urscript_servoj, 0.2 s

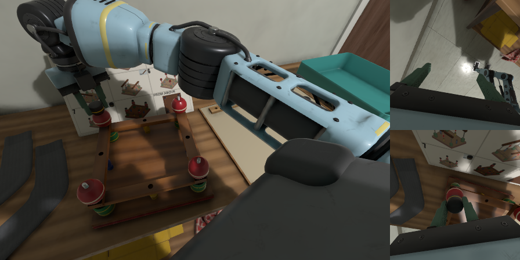R joints 124 5 -83 45 -93 98 34, 657 -77 156, 0 0 -100, 9 -100 0, 35. L joints -16 72 68 118 88 -115 12, 303 548 156, 0 0 -100, 0 -100 0, 110. Torso joints 368. Base. Head -39 47. Camera 190 -50 469, 53 -43 -73, -63 -78 0
servoj([2.1582, 0.0815, -1.4495, 0.7773, -1.6149, 1.7085, 0.6018]) # right
rq_move(175) # right
servoj([-0.2715, 1.2532, 1.1943, 2.0608, 1.5430, -2.0025, 0.2128]) # left
rq_move(0) # left
set_torso([0.368])
set_base([0.000, 0.000, 0.0000])
set_head([-0.6793, 0.8187])

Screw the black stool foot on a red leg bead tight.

servoj([2.1564, 0.0815, -1.4447, 0.7769, -1.6186, 1.7102, 1.0882]) # right
rq_move(255) # right
set_base([0.000, 0.000, -0.0001])
set_head([-0.6781, 0.8187])
